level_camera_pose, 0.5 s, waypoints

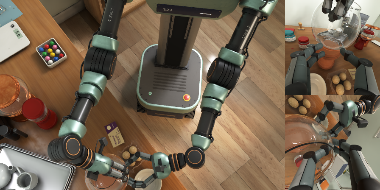R -70 923 60, 62 74 -26, 76 -65 -5, 0, tips 0 -6 145, 12 6 146, -12 6 145. L -49 1003 80, -96 21 -18, -21 -17 96, 41, tips 0 28 145, 12 -33 147, -12 -27 146. Camera 1162, 0 94 35, 100 0 0
R483731265562574474576435495000t500500500i500500500m500500500 L488751270404521482479483596041t500500500i500500500m500500500

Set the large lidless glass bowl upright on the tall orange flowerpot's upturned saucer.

R483732264561576475577437495000t500522487i500483491m500485492 L487752269404521482479483596038t500499500i500503500
